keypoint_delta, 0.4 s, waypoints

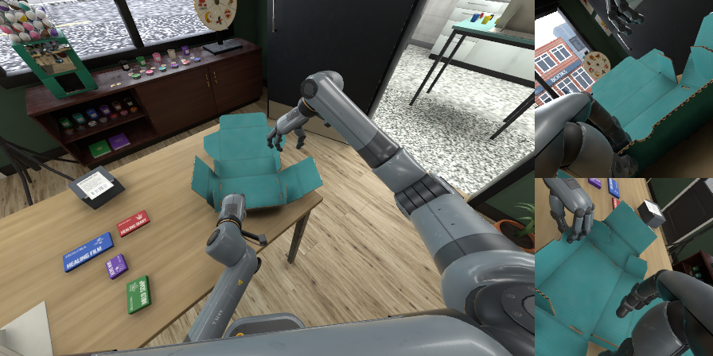R 75 453 521, 12 98 14, -99 12 -5, 60, tips 24 16 124, 26 77 125, 6 107 125, -15 75 121. L -89 586 348, -1 91 42, 6 42 -91, 0, tips 17 -38 123, 24 -51 124, 6 -51 124, -13 -49 121. Base. Head -6 50. Camera 641, 0 77 64, 100 0 0

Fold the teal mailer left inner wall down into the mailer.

R489525512504499500495500500t500500500i500501501m500500500r500500500 L501500501500500500499500500t504471487i499514493m500506497r500506497 B500500500
